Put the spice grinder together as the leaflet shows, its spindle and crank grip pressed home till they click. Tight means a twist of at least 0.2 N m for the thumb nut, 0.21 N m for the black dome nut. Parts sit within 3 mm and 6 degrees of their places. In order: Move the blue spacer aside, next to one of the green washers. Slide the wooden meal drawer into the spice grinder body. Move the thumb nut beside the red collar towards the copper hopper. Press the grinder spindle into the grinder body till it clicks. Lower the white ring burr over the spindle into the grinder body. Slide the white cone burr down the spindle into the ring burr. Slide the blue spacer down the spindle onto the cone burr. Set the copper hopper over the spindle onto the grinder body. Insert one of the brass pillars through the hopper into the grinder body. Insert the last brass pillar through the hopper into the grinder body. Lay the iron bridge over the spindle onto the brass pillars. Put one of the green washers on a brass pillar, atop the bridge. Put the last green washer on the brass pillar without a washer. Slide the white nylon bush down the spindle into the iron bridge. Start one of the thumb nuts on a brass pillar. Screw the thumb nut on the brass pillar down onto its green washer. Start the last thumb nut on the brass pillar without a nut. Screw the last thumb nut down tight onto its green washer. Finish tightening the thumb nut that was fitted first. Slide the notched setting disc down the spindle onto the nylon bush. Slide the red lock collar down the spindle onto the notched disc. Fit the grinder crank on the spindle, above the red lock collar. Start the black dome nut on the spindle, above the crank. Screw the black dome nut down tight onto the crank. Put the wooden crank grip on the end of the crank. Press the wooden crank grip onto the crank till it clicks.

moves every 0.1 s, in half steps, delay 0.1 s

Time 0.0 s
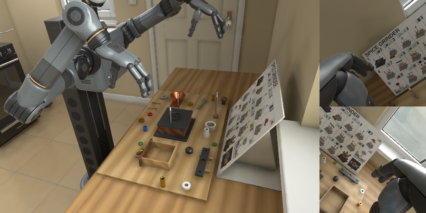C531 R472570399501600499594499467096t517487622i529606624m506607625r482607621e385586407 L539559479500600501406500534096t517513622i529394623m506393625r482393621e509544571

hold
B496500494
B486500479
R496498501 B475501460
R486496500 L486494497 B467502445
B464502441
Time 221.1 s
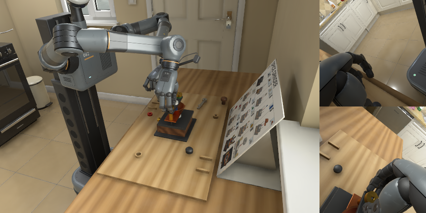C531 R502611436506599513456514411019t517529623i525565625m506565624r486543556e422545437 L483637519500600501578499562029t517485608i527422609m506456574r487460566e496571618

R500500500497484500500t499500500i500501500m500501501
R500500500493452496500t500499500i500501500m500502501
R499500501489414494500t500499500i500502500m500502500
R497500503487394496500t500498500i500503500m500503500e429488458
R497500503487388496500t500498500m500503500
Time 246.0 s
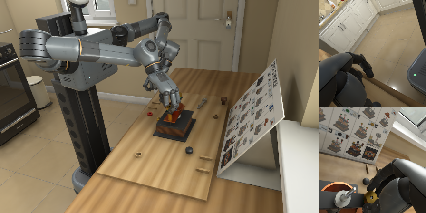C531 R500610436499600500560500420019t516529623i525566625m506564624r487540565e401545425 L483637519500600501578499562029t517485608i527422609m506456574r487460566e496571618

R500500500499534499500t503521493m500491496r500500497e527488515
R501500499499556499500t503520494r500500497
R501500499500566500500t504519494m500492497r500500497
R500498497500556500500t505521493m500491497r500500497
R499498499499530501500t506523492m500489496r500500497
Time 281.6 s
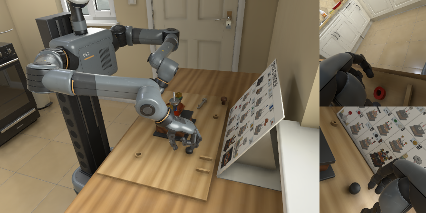C531 R510629401501600499599499515039t517519623i526575624m506574624r487540566e401567417 L476642474500600500588500548029t517485608i527422609m506456575r487460566e507584571

hold
L500512500t501497500i500503500
L500526503t501495500i500505500
L500528503
L499520501t500496500i500504500
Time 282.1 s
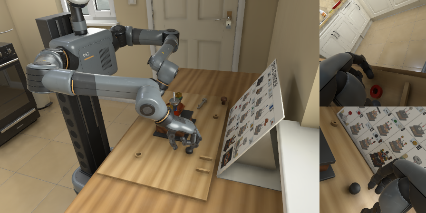C531 R510629401501600499599499515039t517519623i526575624m506574624r487540566e401567417 L477646475500600500588500548023t518481608i526426609m506456575r487460566e507586571

L499512501t500499499i500502499
Lt500494498i499507497m500500497r500500498
Lt501489497i499511496r500500497
Li499510497m500500497
Lt499503502i500499503m500500502r500500502
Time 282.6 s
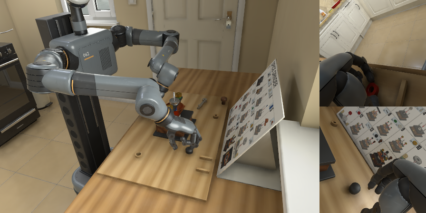C531 R510629401501600499599499515039t517519623i526575624m506574624r487540566e401567417 L476647475500600500588500548009t518472606i526436606m506456572r487460564e507587571

Lt499506502i500497503
Lt500503501i500500501m500500501r500500501
L500500500t501497499i500505499m500500497r500500497
hold
Lt500496499i500504499m500500497r500500497
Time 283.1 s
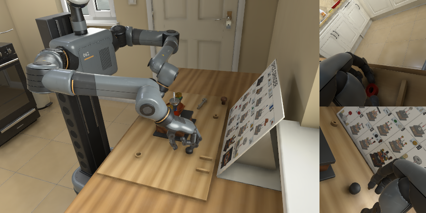C531 R510629401501600499599499515039t517519623i526575624m506574624r487540566e401567417 L476647475500600500588500548010t518473606i525438607m506456572r487460564e507587571

L500498500t500496499i500504499m500500497r500500497
Lt500498500i500502500m500500497
L500498500t500500501m500500497r500500497
L500494500r500499499
L500486500
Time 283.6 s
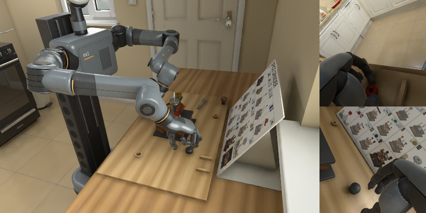C531 R510629401501600499599499515039t517519623i526575624m506574624r487540566e401567417 L476646475500600500588500548009t517473607i525438608m506456567r487460560e507587571

L500466500t500498499i500503499
L501446499
L507424493e501460493
L515404484501498501500m500500501r500500501
L525400472501496501500
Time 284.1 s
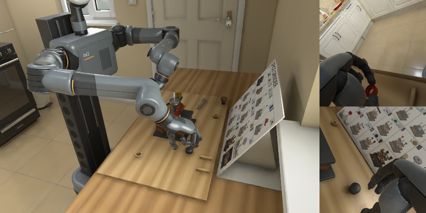C531 R510629401501600499599500515039t517519623i526575624m506574624r487540566e401568417 L478630473500600500587500549008t517472607i525438609m506456567r487459560e508579570

L534404463500494500500
L546416453500492500500
L556426446500490500500e487466451
L560434439500488500500i500503499e481464442
L563440436500488500500t501498500i500504499r500500499
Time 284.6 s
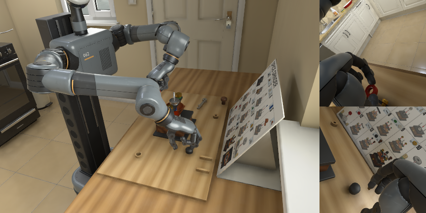C531 R510629401501600499599499515039t517519623i526575624m506574624r487540566e401567417 L491608460500600500583500556008t517472607i525438609m506456568r487459561e505570558

L565446435500488500500t501498499i500504498m500500499
L562454437499488499500t501497499i500505498m500499498r500499498
L542488457499492499500t501496498m500500497r500499498
L524520479500496497500i500506497m500500497r500499498
L510524493m500500498r500499498
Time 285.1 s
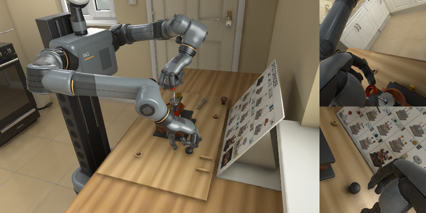C531 R510629401501600499599499515039t517519623i526575624m506574624r487540566e401568417 L504602447499600501578500562008t517472608i525438609m506456565r487458558e497567541

L504510499499498499500t501497499i500504498
Lt501499500i500503499m500500501r500501500
Lm500500502r500501502
Lm500500503
L500502503501500504500r500500502
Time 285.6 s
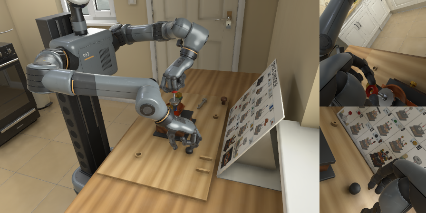C531 R510629401501600499599499515039t517519623i526575624m506574624r487540566e401568417 L505603447500600500578500563008t518472608i525438609m506456566r487458559e497568541

L499502504501500510500
L499504504503500514500
L497508503504500513500
L499526501
L500542500e504516504
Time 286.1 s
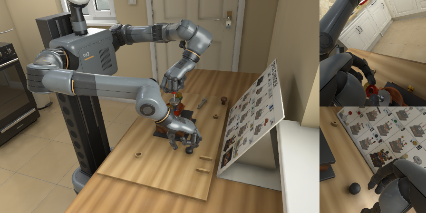C531 R510629401501600499599499515039t517519623i526575624m506574624r487540566e401568417 L504606447491600503578505563008t518472608i525439609m506456567r487458560e497570540

L500538500e504512504
L501522501e503508503
L500512500e501508501
L500510500t500498499m500500501r500501501e501502501
L500510500t500497498i500503498
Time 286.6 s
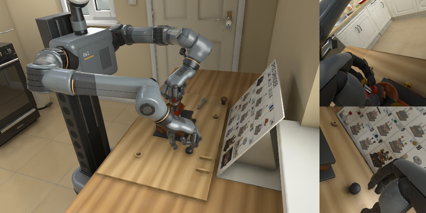C531 R510629401501600499599499515039t517519623i526575624m506574624r487540566e401567417 L504612448491600503578505563008t518472608i525439609m506456567r487458560e497572540

L501510499m500500499r500500499
Lt500496498i500504498m500500498r500499498
Lm500500497r500499498
L499502499t500495499i499505498r500499498
Lt500495498m500499498r500499498
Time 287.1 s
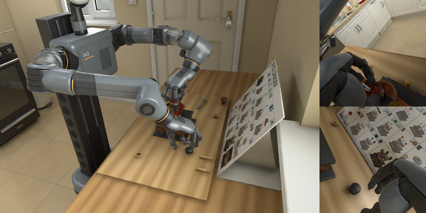C531 R510629401501600499599499515039t517519623i526575624m506574624r487540566e401567417 L504613448491600503578505563008t518472608i525438608m506456565r487458559e497573541

hold
R501502501 Lt501497498i500504498m500500499
R510510515 Lt501499500i500501500m500501500
R520520531 Lt500501500i500499500m500501501r500500501
R524524538 L501500499t500502500
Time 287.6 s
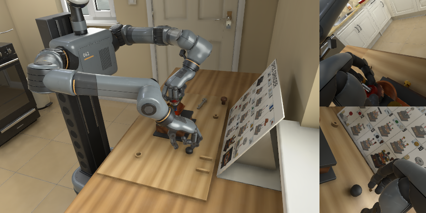C531 R512631405500600499599500515039t517519623i526575624m506574624r487540566e403568418 L504613448491600503578505563008t518472608i525438609m506456564r486457557e497573541

R523522537 L501494499t500503500i500498500
R514514523 L500474500t500503501i500497500
R504504510 L503450506500494500500t500505500i501493500m500500502r500501501
L516436524500476500500i501493500m500500505r500502504
L526438539501462499500m500500506r500501505
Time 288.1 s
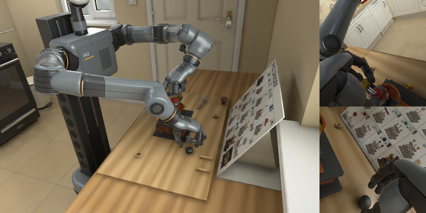C531 R515634409501600500599499515039t517519623i526575624m506574624r487540566e405569419 L505604449491600502573505569018t517478608i526431609m506456567r487458559e499569544

R503498503 L523464534501472499500m500500506r500501505
Lm500500505r500501505
L501500499
R497502494 L497500494m500500502
Lr500500501
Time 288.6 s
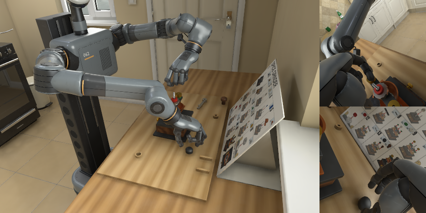C531 R516634409501600500599499515039t517519623i526575624m506574624r487540566e405569419 L508600453492600502564504577019t517479608i526429609m506456574r487460566e502567551

hold
R500498503
R500498503 L499500501
hold
hold
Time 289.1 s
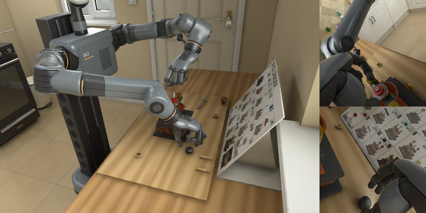C531 R516633410501600499599499515039t517519623i526575624m506574624r487540566e405569419 L508600453492600502564504577019t517479608i526429609m506456575r487460567e502567552

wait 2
Lt500502503i500496505m500500504
Lt499510512i501485514m500495522
L500498500t499524515i502473515m500473542
Lt500528511i503471508m500448543
Lt501523502m500445525
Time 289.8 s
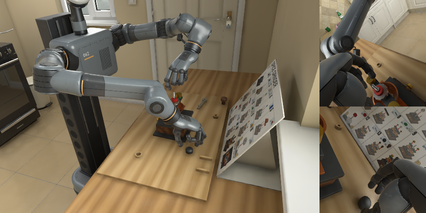C531 R516633410501600499599499515039t517519623i526575624m506574624r487540566e405569419 L508599453492600502564504577054t516495622i528406625m506442610r487460567e502567552

Lm500466506
Lt500505499m500483500
Li500499500m500493500
Lm500496500
hold
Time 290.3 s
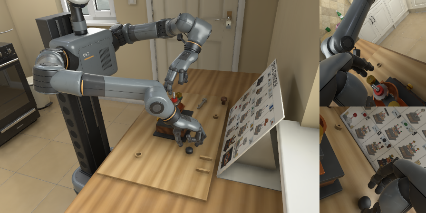C531 R516633410501600499599499515039t517519623i526575624m506574624r487540566e405569419 L508599453492600502564504577096t517513622i529393623m506393625r487460567e502567552

L501498501500498500500t500498501i500502501m500502500
L507488510500490500500t500493502i499508502m500508500
L516478521500478500500t500489502i499511502m500512500e512482540
L530492541501460499500t500489501i499511501m500511500e519482575
L541518558503444497500t500488500i499510500m500512500e521490605
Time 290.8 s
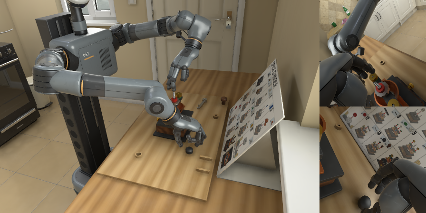C531 R516633410501600500599499515039t517519623i526575624m506574624r487540566e405569419 L512597457492600501550503587081t517502624i528405625m506404625r487460567e505564560

L546534565503438497500t500491499i499509499m500512500e515494610
L547534566501436499500t500490500i499509500m500512500e505488603
L546534565501436499500t499488500i499510500m500512500
L544534563503436497500t499488500i499511500m500512500
L546534562503436497500t500490500i499511500m500505500
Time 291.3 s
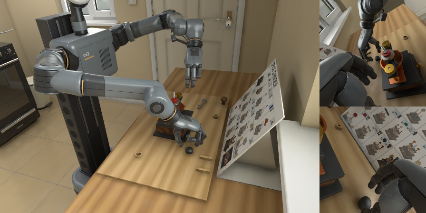C531 R516633410501600500599499515039t517519623i526575624m506574624r487540566e405569419 L524606475495600499493500600046t517485624i526421625m506423625r487460567e505561587

L547534563501434496500t500498500i500505500m500505500
L547534563503434497500t500498500i500504500
L547534563503436497500t500501500m500501500
L547538563503436497500t501493499i500505499m500503499r500500499
L544544561503436497500t500499500i500501500m500501500r500500501e493504524
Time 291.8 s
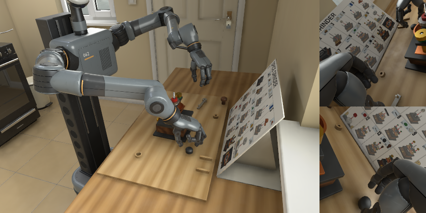C531 R516633410501600500599499515039t517519623i526575624m506574624r487540566e405569419 L537616492498600499437500578035t517480624i526429625m506428625r487460566e502561601

L534566545503452497500t500498500i500499500r500500501
L523588528503470497500m500499500
L511590514501484499500
L506570503r500500499
L499538499
